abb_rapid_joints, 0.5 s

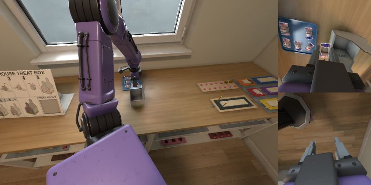R joints 126 76 70 126 -33 -121 21, 389 -286 218, 0 -1 -100, 94 -34 0, 60. L joints 162 25 -40 112 2 -45 -52, 351 533 110, 1 0 -100, -42 -91 -1, 31. Torso joints 669. Base. Head 58 49. Camera 91 66 622, 35 56 -75, 84 -54 0
T_ROB_R: MoveAbsJ [126.0,75.6,70.5,126.0,-32.5,-120.9,21.2], vmax, fine, tool0;
T_ROB_R: g_MoveTo 59.8;
T_ROB_L: MoveAbsJ [162.1,24.5,-40.2,112.0,2.3,-44.8,-51.6], vmax, fine, tool0;
T_ROB_L: g_MoveTo 31.5;
Set_torso [668.9];
Set_base [0.0,0.0,0.0];
Set_head [57.6,48.8];

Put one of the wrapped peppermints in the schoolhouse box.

T_ROB_R: MoveAbsJ [125.9,75.5,70.5,126.0,-32.6,-120.8,21.2], vmax, fine, tool0;
T_ROB_L: MoveAbsJ [160.3,17.8,-38.0,128.1,5.5,-29.9,-56.2], vmax, fine, tool0;
T_ROB_L: g_MoveTo 0.0;
